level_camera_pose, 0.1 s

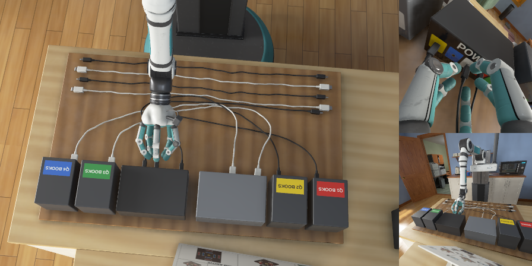R -118 1341 378, -6 50 -87, -94 26 22, 35, tips 0 -25 147, 24 -8 147, 15 20 146, -15 22 146, -24 -9 147. Base. Camera 1412, 0 95 31, 100 0 0
R471835345494550413406526522035t500500500i500500500m500500500r500500500l500500500 B500500500

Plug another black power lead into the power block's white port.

R471838346494550413406526522036t500499500i501500500m501501500r500499500
